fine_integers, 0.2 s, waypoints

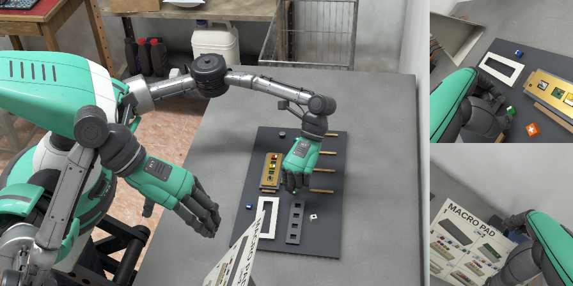R 468 -279 387, 0 0 -100, 100 0 0, 96, tips 15 -12 123, 21 106 124, 4 106 125, -13 107 122, -28 104 102. L 595 159 42, 0 0 -100, 41 91 0, 10, tips 15 -29 125, 15 -64 126, 6 -43 74, -10 -40 66, -22 -39 60. Base. Camera 743 -859 1077, -25 72 -65, 97 24 -10
46845,-27890,38699,-22218,-22196,-20,9600,1493,-1203,12306,2111,10563,12424,395,10632,12533,-1255,10667,12163,-2814,10435,10223,59500,15906,4235,6648,30686,22,982,1467,-2908,12487,1517,-6443,12579,630,-4337,7416,-1012,-4021,6583,-2161,-3926,5980,0,0,0

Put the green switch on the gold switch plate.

46859,-27887,38696,-22218,-22194,-19,9600,1492,-1200,12307,2112,10562,12425,393,10631,12533,-1256,10666,12164,-2815,10434,10224,59533,15903,2890,6727,30653,29,951,1481,-2904,12485,1503,-6463,12578,620,-4350,7333,-1017,-4027,6541,-2135,-3927,5996,0,2,1
